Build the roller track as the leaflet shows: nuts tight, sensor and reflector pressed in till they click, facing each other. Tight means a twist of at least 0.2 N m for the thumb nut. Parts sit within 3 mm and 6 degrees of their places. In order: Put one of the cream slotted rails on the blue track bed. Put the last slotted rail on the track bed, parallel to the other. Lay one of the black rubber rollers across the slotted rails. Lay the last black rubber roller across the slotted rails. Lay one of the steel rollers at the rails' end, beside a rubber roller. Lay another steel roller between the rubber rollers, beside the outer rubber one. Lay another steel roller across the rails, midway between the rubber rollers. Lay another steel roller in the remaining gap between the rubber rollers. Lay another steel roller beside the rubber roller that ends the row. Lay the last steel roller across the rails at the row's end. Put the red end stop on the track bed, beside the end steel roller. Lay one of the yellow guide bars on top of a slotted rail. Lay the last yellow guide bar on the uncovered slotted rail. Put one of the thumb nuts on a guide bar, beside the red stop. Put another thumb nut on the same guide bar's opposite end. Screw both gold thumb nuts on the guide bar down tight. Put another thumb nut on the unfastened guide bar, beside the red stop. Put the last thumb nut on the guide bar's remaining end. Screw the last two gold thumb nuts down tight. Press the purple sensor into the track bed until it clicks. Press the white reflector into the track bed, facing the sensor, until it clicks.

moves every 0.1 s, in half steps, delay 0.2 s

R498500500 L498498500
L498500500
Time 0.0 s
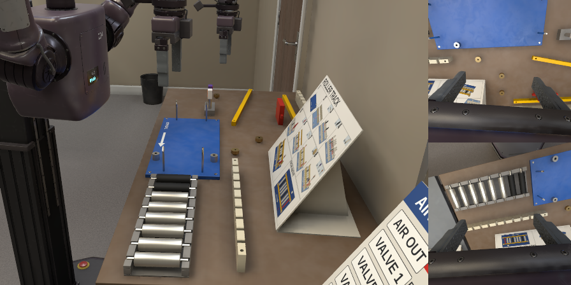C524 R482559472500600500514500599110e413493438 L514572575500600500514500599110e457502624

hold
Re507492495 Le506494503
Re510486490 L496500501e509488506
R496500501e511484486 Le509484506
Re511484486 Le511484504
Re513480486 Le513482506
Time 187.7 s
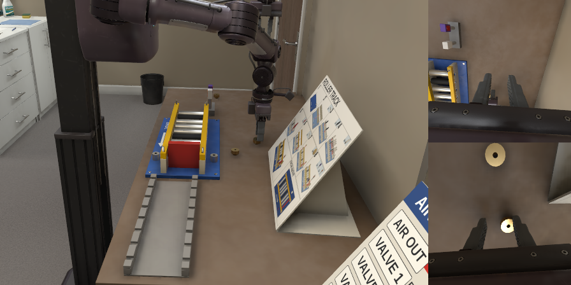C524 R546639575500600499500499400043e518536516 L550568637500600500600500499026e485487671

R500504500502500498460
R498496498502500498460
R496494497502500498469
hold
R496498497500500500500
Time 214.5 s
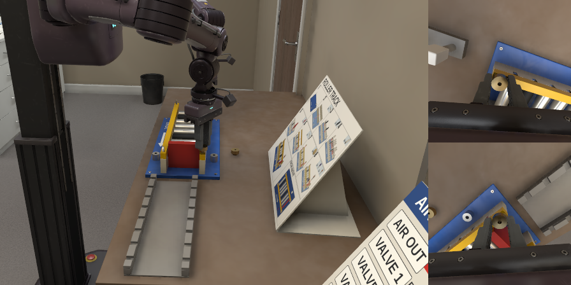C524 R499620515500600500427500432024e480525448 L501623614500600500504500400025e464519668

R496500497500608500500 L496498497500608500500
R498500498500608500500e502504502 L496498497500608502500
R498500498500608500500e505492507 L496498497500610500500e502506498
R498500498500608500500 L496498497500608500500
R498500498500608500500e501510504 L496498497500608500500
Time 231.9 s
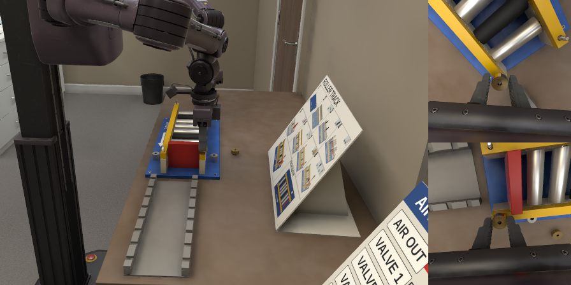C524 R499620515500600500504500600024e480526448 L501623613500600500427500568035e465516667

hold
hold
R500494500
R500490500500492500500 L498500500500494500500
R498492500500458500500 L498500500500454500500e505498497
R496496499500422500500 L498498500500412500500
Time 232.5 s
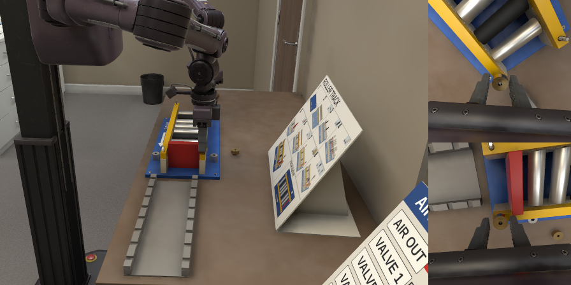C524 R499620514500600500503500600032e480526448 L501623613500600500426500567032e465517667

R498498500500406500500 L498496500500396500500
R498498500500404500500e507482507 L496498499500394500500
R498498500500404500500 L496500499502392500500
R498498500500404500500 L498500500502392500500
R498500498500404500500e505482507 L498498500500392500500
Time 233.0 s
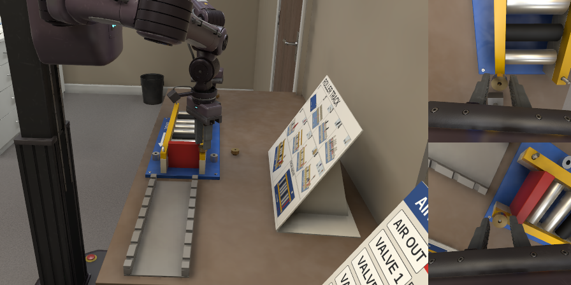C524 R499619514500600500433500574032e481522449 L501623613500600500401500489032e464519667

R498500498500404500500 L498498500500400498500
R498498500500404500500 L498498500500438498500
R498498500500404500500 L496500499500478500500
R498498500500404498500e503484507 L498498498
R496500497500402500500 Le507494495
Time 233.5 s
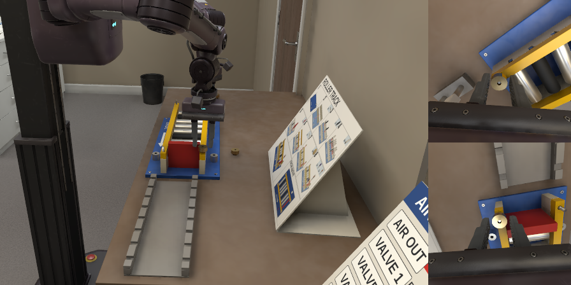C524 R499619514500600500400500491032e482518451 L500623614500600500438500421032e463521668

R498498498500402500500
R500498500502404500500
R496500499500404500500e503482507
R498502500500410498500
R498514500500446500500
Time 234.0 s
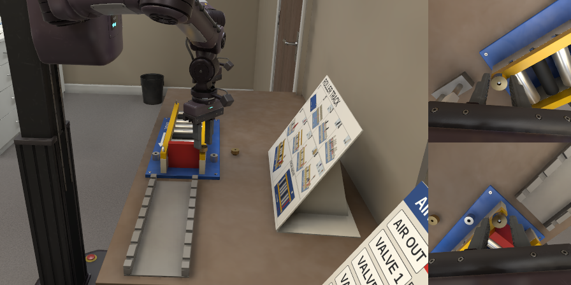C524 R499619514500600500448500415032e482513453 L501623613500600500439500421032e463521668

R498524498500482500500
R498518498
hold
hold
R496498499500500500468 L498498500500500500468
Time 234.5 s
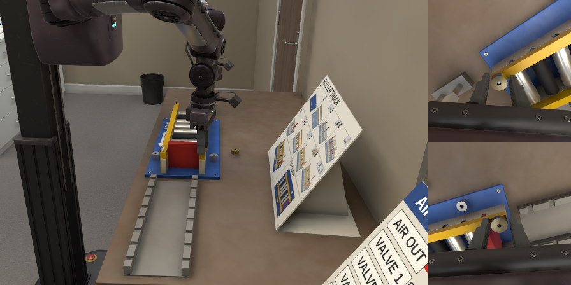C524 R499623514500600500479500402032e483514454 L501623613500600500439500421032e463521668

hold
hold
hold
hold
R498500498
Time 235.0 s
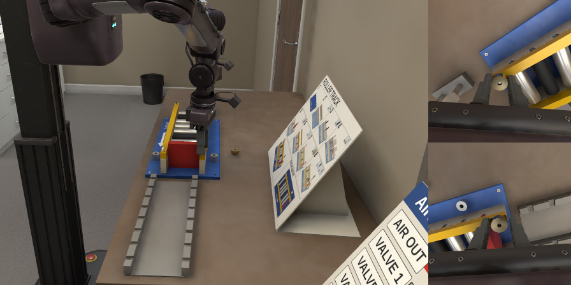C524 R499623515500600500479500402032e483514454 L501623614500600500439500421025e463521668

R498500498500508500500 L496500497500508500500
R498500498500546500500e500506498 L496500497500546500500
R498500498500588500500 L496500497500586500500
R498500498500604500500 L496500497500604500500
R498500498500606500500e497520493 L496500497500608500500
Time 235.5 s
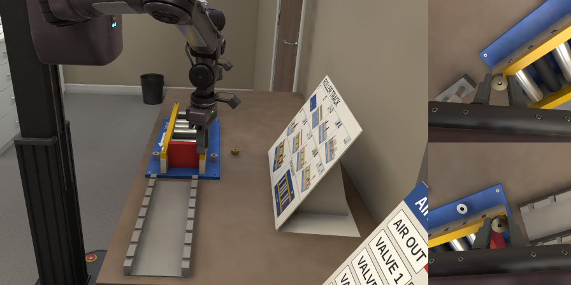C524 R499623515500600500456500410024e483516453 L501623614500600500421500438025e464520668

R498500498500608500500 L496500497500610500500e507486495
R498500498500608500500 L498500498500608500500
R498500498500608500500 L498500498500608500500
R498500498500602500510 L498500498500602500510
R498500498500562500507 L498500498500562500507
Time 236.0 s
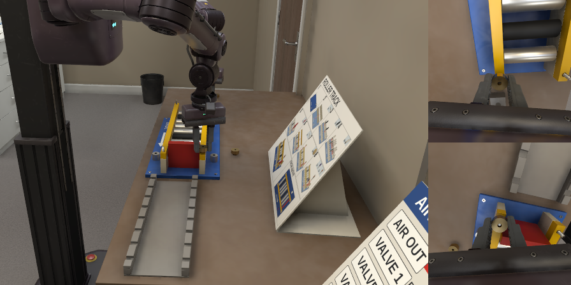C524 R499623515500600500400500491024e482522451 L501623613500600500407500536025e465517667

R496500497500522500500
L498500498500502500500
hold
L498498500500500500500
R498498500500492500500e505492505 L498498500500492500500
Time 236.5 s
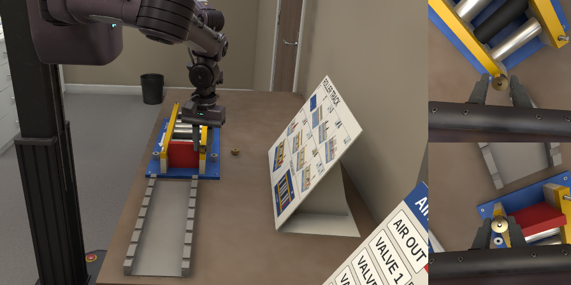C524 R499623514500600500405500530031e481524450 L501623613500600500427500568034e465517666

R498498500500454500500e505486507 L498498500500454500500e505496497
R500498500500412498500 L498498500500414500500
R498498500500394500500 L498496500500396500500
R498498500500392500500e508478514 L496498499500392500500
R498500500500392500500 L498498500500392498500
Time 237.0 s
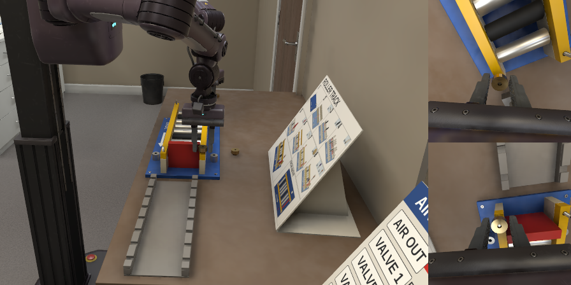C524 R499623514500600500401500485031e482520451 L501623613500600500405500530032e465518667

R498500498500392500500 L498498500500392500500
R496498499500392500500e506478513 L498498498500392500500
R498498500500400500500 L498500498502400500500e505506497
R498498498502438500500 L498500500500438500500
L498498500500478500500
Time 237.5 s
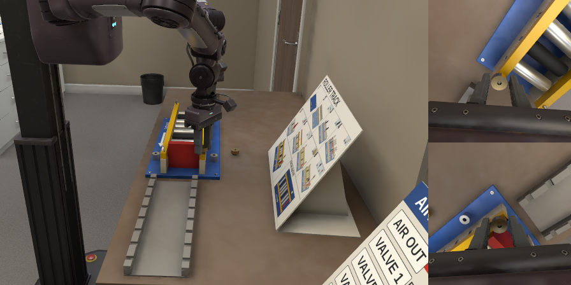C524 R499623515500600499462500408031e484514454 L501623613500600500425500434032e464521668

R496500497500498500500
R496500499500500500468 L496498497500500498468
hold
hold
hold
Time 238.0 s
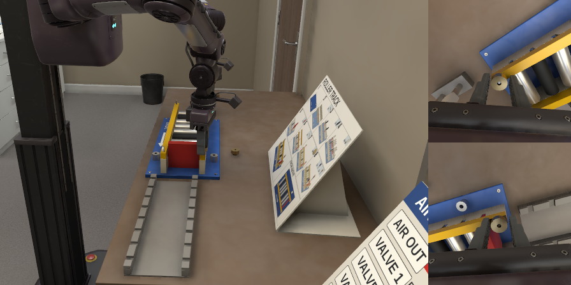C524 R499623514500600500479500402031e483514454 L500623613500600500439500421032e463521668

hold
hold
R498500498500508498500 L498498498500508500500
R498500498500546500500 L498498498500546502500
R498500498500586500500e500514498 L498498498500588502500
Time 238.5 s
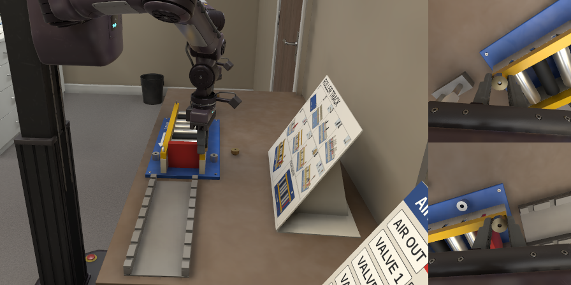C524 R499623515500600500478500402024e483514454 L501623614500600500438500421025e463521668

R498500498500604500500 L498498498500604500500
R498500498500608500500 L498498498500608500500
R498500498500608500500 L498498498500608500500e510490492
R498500498500608500500 L496498497500608500500
R498500498500608500500e500518500 L496498497500608500500
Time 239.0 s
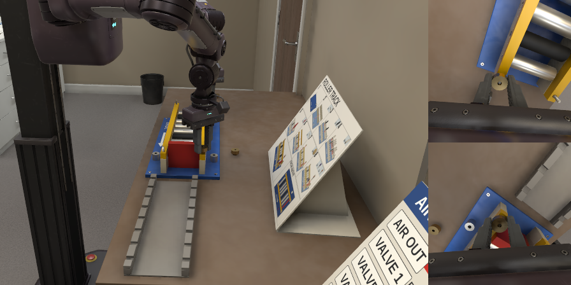C524 R499623515500600500412500452024e482519451 L501623614500600500400500495025e464518667

R498500498500602500510 L496498497500602500510
R496500497500562500508 L496498497500562500508
R496500497500522500500 L498498498500520500500
hold
L498498498500500500500
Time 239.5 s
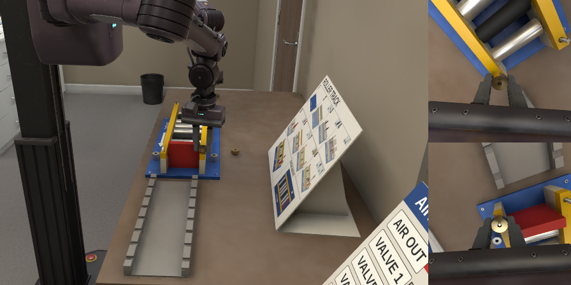C524 R499623515500600500404500529024e481523450 L501623614500600500426500568026e465517667

R498498498500498500500
hold
hold
hold
hold
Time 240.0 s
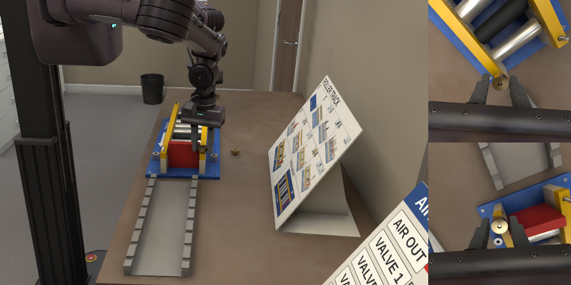C524 R499623514500600500404500529032e481523450 L501623613500600500427500568033e465517667

R498498500500454500500 L496498499500454500500e502500498
R498498500500408500500 L496498499500408500500
R498498500500394500500e506476509 L498498500502392500500
R498498500500392500500 L498500500502392500500
R498500500500392500500 L498500500500392498500
R498500500500392500500 L498500500500392500500
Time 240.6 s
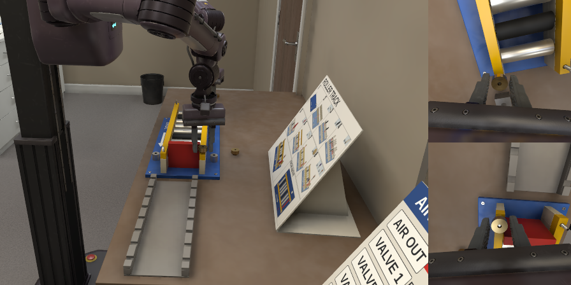C524 R499623514500600500406500465032e482519452 L501623613500600500400500509033e465518667

R498498500500392500500e504476509 L498498500500392500500
R498498500500400500500 L498498500500400498500e498506502
R498498500500438500500 L496498499500438498500
R498498500502478500500 L498498498500478500500
R496500497
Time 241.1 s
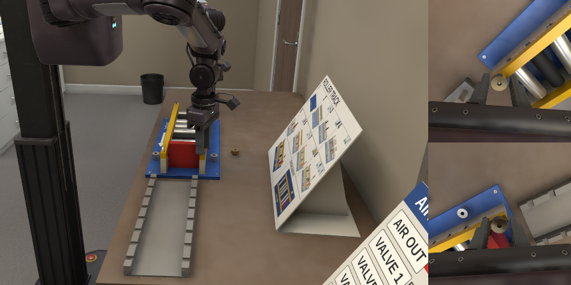C524 R499623515500600499475499403032e484514455 L501623614500600500435500424033e463521668

R496500497500502498468 L498498498500502500468
hold
R498498498500500500500
hold
hold
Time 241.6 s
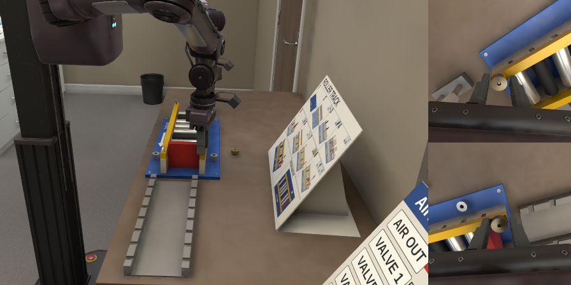C524 R499623515500600500479500402032e483514454 L501623613500600500438500421025e463521668

hold
hold
hold
R496500497500508500500 L496498499500506500500
R496500497500546500500 L496498499500546500500
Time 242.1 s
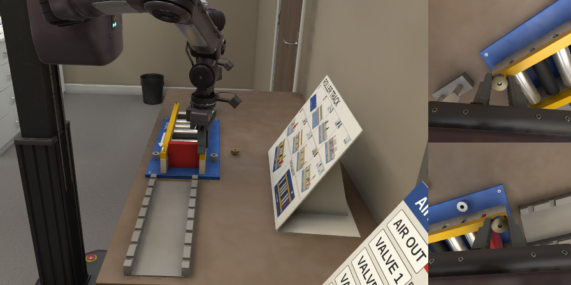C524 R500623515500600500479500402024e483514454 L501623613500600500438500421025e463521668

R496500497500586500500 L496498499500588500500
R496500497500604500500e499520496 L496498499500604500500e510490492
R496500499500608500500 L496498499500608500500
R496500499500608500500 L496498499500608500500
R496500499500608500500e499520496 L498498500500608500500e510488492
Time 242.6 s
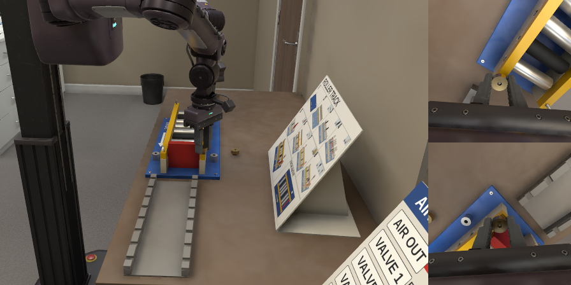C524 R499623514500600500424500435024e482518452 L501623613500600500403500474025e464519667

R496500499500608500500 L498498500500608500500
R498500500500600500510 L498498500500600500510
R498500500500562500508 L498498500500562500508
R498500500500522500500 L498498500500522500500
hold
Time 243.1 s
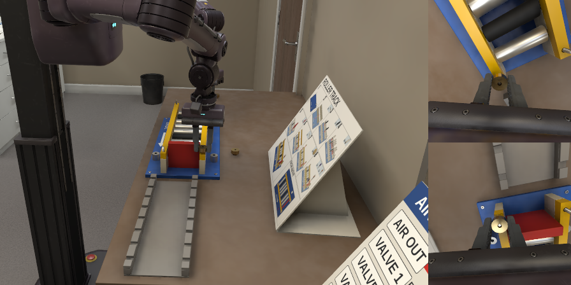C524 R499623514500600500403500525024e481523450 L500623613500600500424500565025e465517667

R498498500500492500500 L498498498500492500500
R498498500500454500500e505486507 L498498498500454500500
R498498498500412500500 L498498500500414500500
R498498500500394500500 L498500500502394500500e502510500
R498498500500392500500 L498500500502392500500
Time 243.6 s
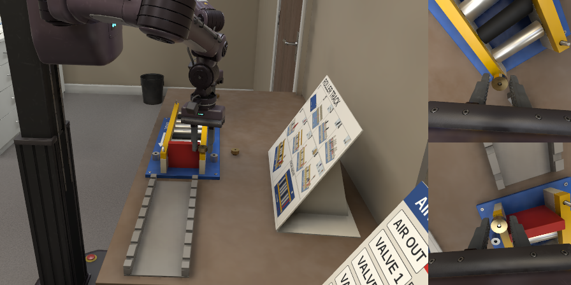C524 R499623514500600500400500505032e482521451 L501623613500600500413500548033e464518667

R498498500502392500500e504478509 L498498500500392500500e500508500
R498500498500392500500 L498498500500392498500
R498500500500392500500 L498498498500392498500
R496498499500400500500e506480513 L496498497500400500500
R498498500500438500500 L498498500500438500500
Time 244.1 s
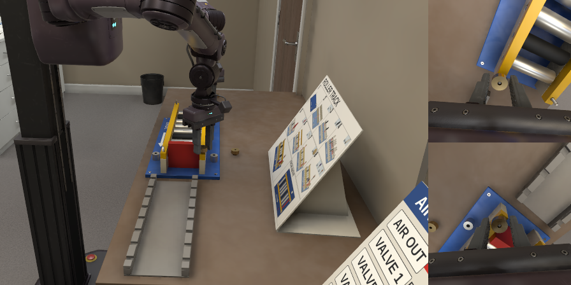C524 R499623514500600500444500417032e483516453 L501623613500600500413500450033e464521668

L498500500500478500500
R498500498502498500500
R498498498502500498468 L498498498500500500468
hold
hold
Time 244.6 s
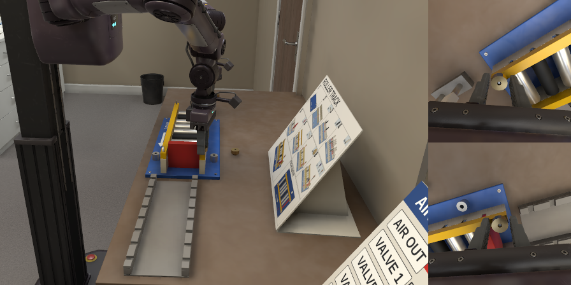C524 R499623515500600500479500402032e483514454 L501623613500600500439500421033e463521668

hold
hold
hold
R498500498500508500500 L496498497500508500500
R498500498500546500500 L496498497500546500500
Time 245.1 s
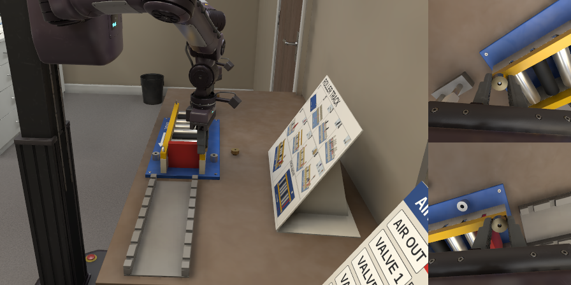C524 R499623515500600500479501402024e483514454 L501623613500600500439500421025e463521668

R498500498500588500500 L496498497500588500500e507486495
R498500498500606500500 L496498497500606500500
R498500498500608500500e499518496 L496498497500608500500
R498500498500608502500 L496498499500608500500
R498500498500608502500 L498498500500608500500
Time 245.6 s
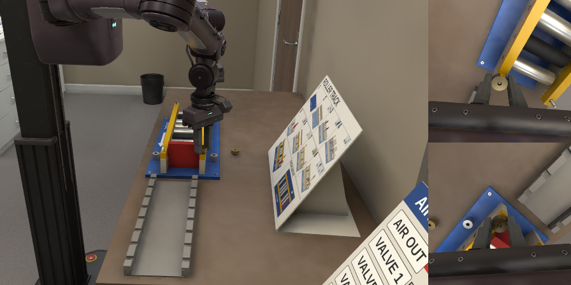C524 R499623515501600500417501443024e482518452 L501623613500600500401500485025e464519667

R496500499500608500500e499520496 L498498498500608500500e510486492
R498500500500600500510 L498498498500600500510
R498500500500564500507 L498498498500564500507
hold
hold
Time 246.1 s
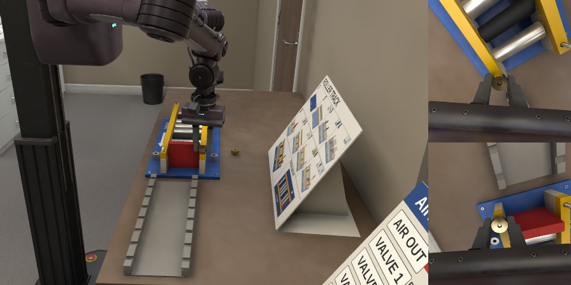C524 R499623515500600500404500527029e481523450 L500623613500600500425500566025e465516666

L498498500500502500500
hold
R496498497500494500500 L496498499500492500500
R496498497500456500500 L496498499500454500500
R498498500500412500500e506480509 L498498500500414500500
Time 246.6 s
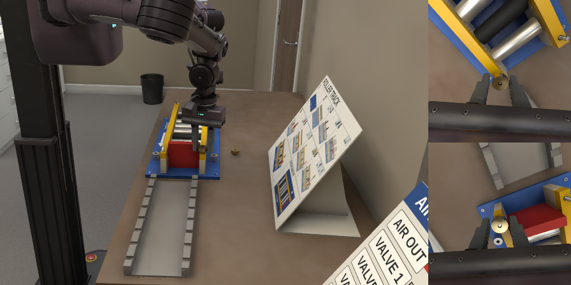C524 R499623514500600500404500527031e481523450 L501623613500600500425500566032e465516666

R498498500500394500500 L500498500500396500500
R498498500500392500500 L498500500500392500500
R498500500500392500500e504480509 L498500500500392500500e502508500
R498498498500394500500 L498498500500392500500
R498498500502394500500 L498498498502392500500
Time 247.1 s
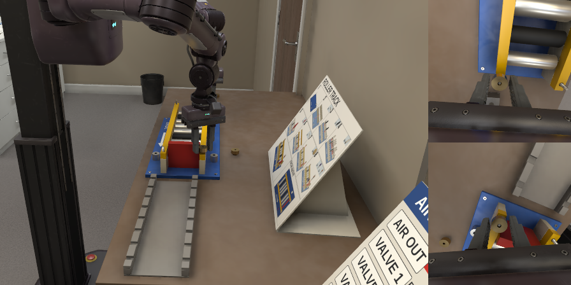C524 R499623514500600500422500438031e483518452 L501623613500600500402500479032e464519667

R496498499502400500500e504480511 L496498499502400500500
R498498500500438498500 L498498498500438498500
R498500500500478498500 L498500500500478498500
hold
R498500498500500500468 L498498500500500500468
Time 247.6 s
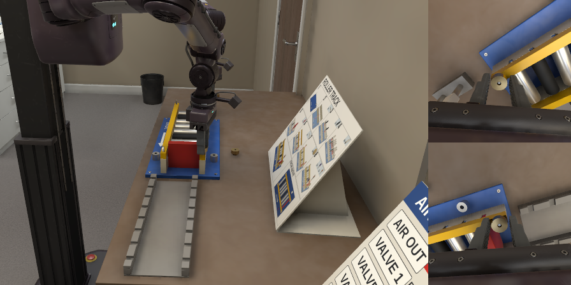C524 R499623515500600500479500402031e483514454 L501623613500600500439500421032e463521668

R498498498
hold
hold
hold
hold
R498498498500508500500 L496498497500508500500
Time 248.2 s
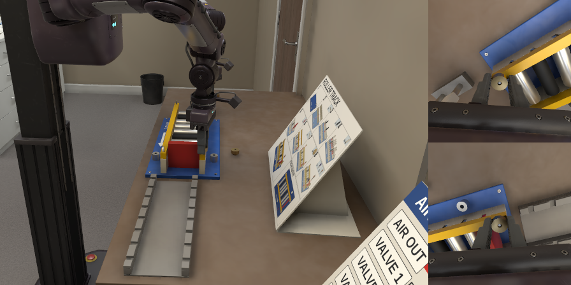C524 R499623515500600500479500402024e483514454 L501623614500600500439500421025e463521668

R498498498500546500500 L496498497500546500500
R498498498500590500500 L498498498500588500500e507488495
R496500497500608500500e499520496 L498498498500608500500
R496500497500610500500 L498498498500610500500
R498500498500610500500 L498498500500610500500
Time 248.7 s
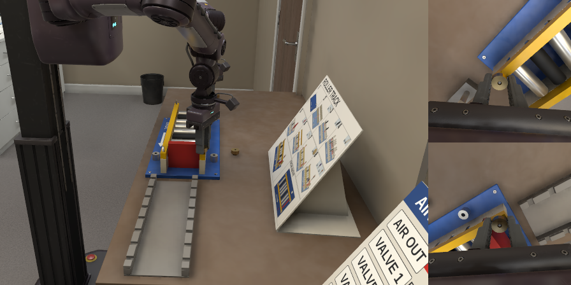C524 R499623515500600500439500421025e483517452 L501623614500600500411500455026e464519667

R498500498500610500500 L498498500500610500500
R498500500500608500500e499520496 L498498498500610500500
R498500500500602500500 L498498498500602502500
R498500500500564500500 L498498498500564502500
R498500500500524500500 L498498500500524500500
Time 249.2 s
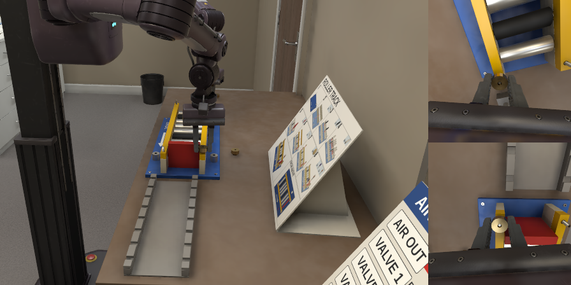C524 R499623514500600500401500511025e481523450 L501623613500600500415500553026e465517667

hold
hold
R498500498500502500510 L498498500500500500510
R498500498500502500506 L498498500500500500507
hold
hold
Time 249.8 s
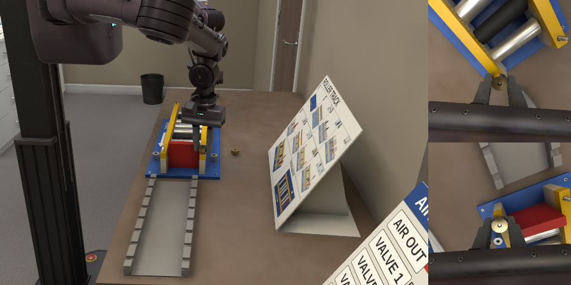C524 R499623515500600500404500529024e481523450 L500623613500600500426500568024e465517666

L498500498
R496498499
hold
hold
hold
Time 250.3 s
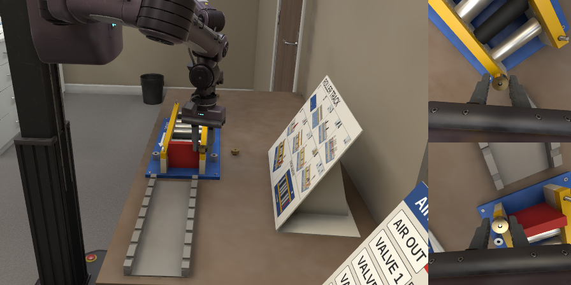C524 R499623514500600500404500529030e481524450 L501623613499600500427500568032e465517666

L498498500
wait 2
L498498500500464498500
L498498500500428498500e503506496
Re504494503 L496498499500416500500
L498496498500416500500
L498498500500414500500
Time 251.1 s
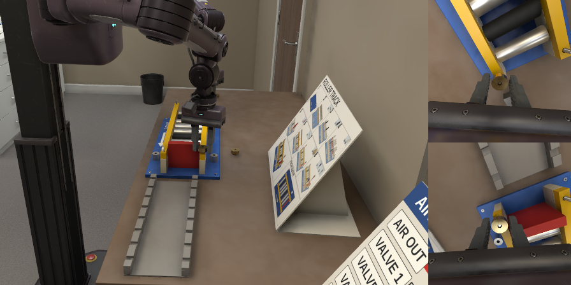C524 R499623514500600500404500529030e481523450 L501623613500600500408500538032e465517667

L498500500500420500500
L496500499500452500500
L498498500500484500500
L498498498
L498498498500500500469
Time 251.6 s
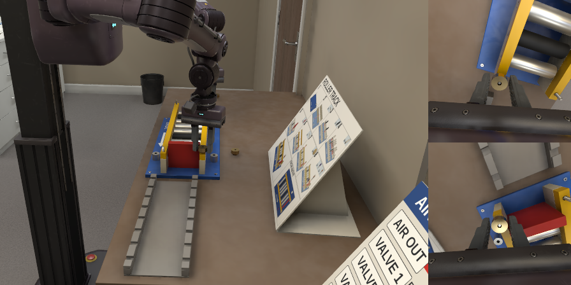C524 R499623514500600500404500529030e482523450 L501623614500600500403500477032e464519668

hold
hold
hold
hold
hold
L498498500502506500500
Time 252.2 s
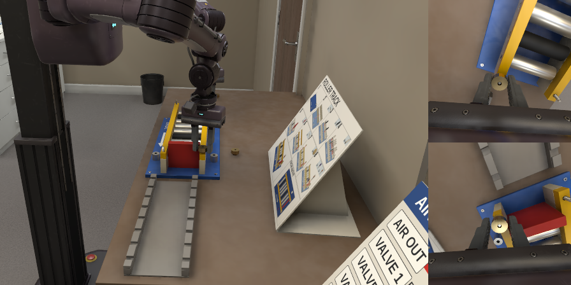C524 R499623514500600500404500529030e482523450 L501623613500600500403500476025e464519668

L498498500500536500500
L498498500500570500500
L498498500500586500500e507486495
L498498498500588500500
L498498498500586500500
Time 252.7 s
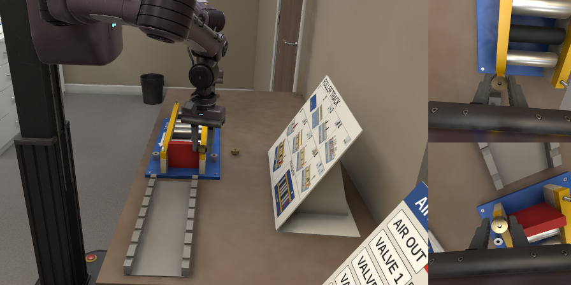C524 R499623514500600500404500529030e482523450 L501623614500600500402500520025e465518667

L498498498500582500500
L498500500500552500500
hold
hold
hold
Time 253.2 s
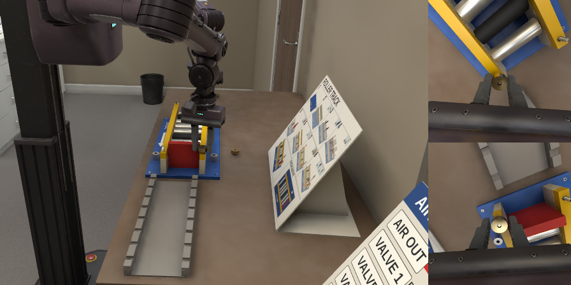C524 R499623514500600500404500529030e482523450 L500623613500600500426500567025e465517666

L498498498500502500510
L498498498500502500507
hold
hold
hold
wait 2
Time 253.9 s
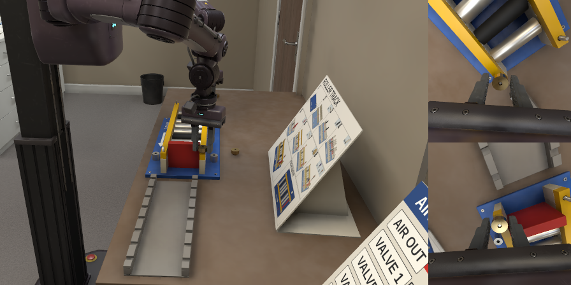C524 R499623514500600500404500529030e481523450 L501623613500600500427500568031e465517666

hold
L498500500
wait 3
R498474500 L498470500
R501450504500498500511 L497442504500498500500e487474506
R516448525500488500500 L502434523500486500500
R531464550500478500500 L506442546500476500500
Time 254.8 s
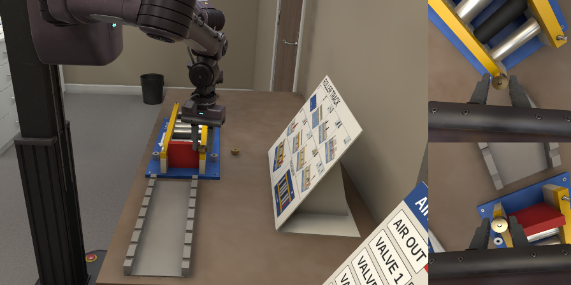C524 R500619515500600500404500529030e481520450 L501619613500600500427500568031e463514668

R546496571500470500500 L511464563500468500500
R553526579500466500500 L516488570500464500500
R555542579500466500500 L515498572500462500500
R553544577500466498500e534518594 L513496572500462500500
R548546572500468498500e525520598 L512494569502462500500
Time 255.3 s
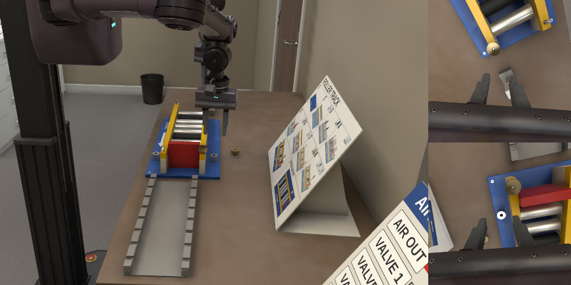C524 R511618531499600500400499505041e491521469 L504609628500600500411500546031e451514674

R545548567500470498500 L510494567502462500500
R535542553502476498500 L512494567500462500500
R526530535502476498500 L514496570500462498500
R514516515500448498500 L512496569502462498500
R502504502500416498500 L512496569502464500500
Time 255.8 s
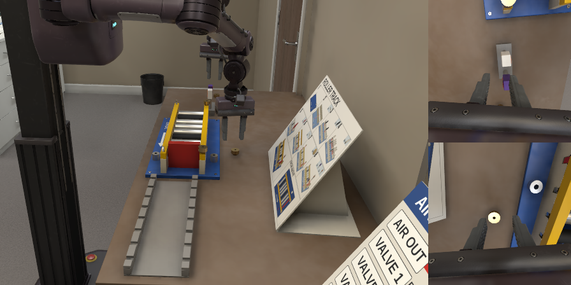C524 R523630549499600500403499477041e495527491 L508608648500600499401500511031e443517677

R496498497500402500500e502468523 L512494567500464500500
R498498498500398500500 L512494565500464500500e507494497
R498498498500398500500 L510496555502470500500
R498498498502398500500e500480512 L507496538502478498500
R496500497502400500500e499498506 L501498516
